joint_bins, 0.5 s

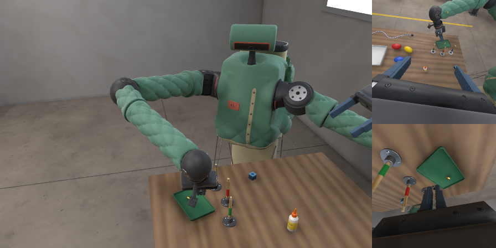R joints 104 15 -103 85 -55 101 40, 730 71 87, -43 -17 -89, 46 -89 -6, 8. L joints 45 71 4 118 -65 90 -13, 576 445 373, 43 -66 -61, -86 -51 -4, 110. Torso joints 512. Camera 1409 429 773, -75 -45 -48, -50 87 -3

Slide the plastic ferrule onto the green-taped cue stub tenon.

130 155 155 172 81 57 90 0 127 128 128 128 128 128 128 255 129
